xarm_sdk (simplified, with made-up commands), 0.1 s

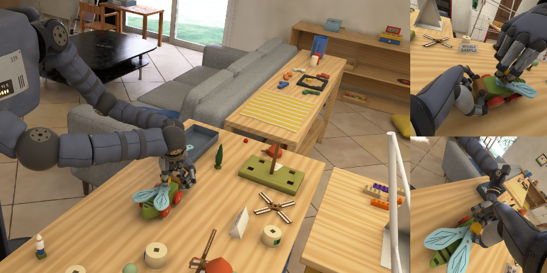R 558 109 95, -1 1 -100, -30 95 1, 27, tips 15 23 124, 24 65 126, 6 65 126, -10 41 66, -22 39 59. L 565 160 28, -11 -79 -60, -99 13 0, 27, tips 16 -19 107, 17 -76 108, 6 -45 63, -10 -43 56, -22 -42 51. Camera 912 -781 781, -24 84 -49, 94 33 11
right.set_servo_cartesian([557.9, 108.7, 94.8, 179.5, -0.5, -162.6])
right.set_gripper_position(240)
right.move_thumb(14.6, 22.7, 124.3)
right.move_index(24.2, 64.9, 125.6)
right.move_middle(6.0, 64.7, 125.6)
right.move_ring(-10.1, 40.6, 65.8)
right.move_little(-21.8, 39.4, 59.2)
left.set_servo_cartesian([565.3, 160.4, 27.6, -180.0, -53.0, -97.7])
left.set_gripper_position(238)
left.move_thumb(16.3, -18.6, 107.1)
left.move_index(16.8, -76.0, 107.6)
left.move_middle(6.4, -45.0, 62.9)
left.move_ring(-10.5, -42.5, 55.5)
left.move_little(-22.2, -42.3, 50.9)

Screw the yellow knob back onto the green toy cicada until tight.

right.set_servo_cartesian([558.6, 107.9, 94.0, 179.5, -0.5, -168.7])
right.set_gripper_position(78)
right.move_thumb(18.0, 51.1, 115.7)
right.move_index(22.1, 53.8, 121.6)
right.move_middle(6.0, 54.1, 120.5)
right.move_ring(-10.1, 40.6, 62.8)
right.move_little(-20.7, 39.4, 57.1)
left.set_servo_cartesian([565.5, 160.7, 27.8, -179.9, -52.9, -97.7])
left.set_gripper_position(101)
left.move_thumb(17.2, -33.5, 102.9)
left.move_index(19.1, -60.9, 102.5)
left.move_middle(6.4, -44.3, 62.5)
left.move_ring(-10.7, -42.8, 55.4)
left.move_little(-21.6, -41.8, 51.2)
